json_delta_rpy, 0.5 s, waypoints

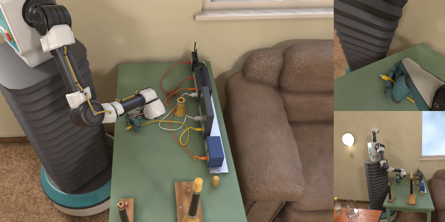R 168 -332 756, -30 4 -95, 13 99 0, 1, tips 18 35 105, 19 56 107, 7 45 63, -10 41 57, -22 42 52. Base. Camera -334 -1082 1922, 46 46 -76, 72 -69 1

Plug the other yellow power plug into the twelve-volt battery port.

{"arm": {"position": {"x": 11.9, "y": -36.3, "z": 31.1}, "rotation": {"roll": -8.6, "pitch": 6.0, "yaw": -13.5}, "grip": 0.00, "thumb": {"thumb_x": 0.0, "thumb_y": 3.8, "thumb_z": -1.3}, "index": {"index_x": 0.7, "index_y": -4.0, "index_z": -1.6}, "middle": {"middle_x": 0.0, "middle_y": 0.1, "middle_z": -0.2}, "ring": {"ring_x": -0.3, "ring_y": 0.2, "ring_z": -0.1}, "little": {"little_x": 0.2, "little_y": 0.0, "little_z": -0.6}}, "base": {"forward": 0.1, "left": 0.0, "turn_left": 0.0}}
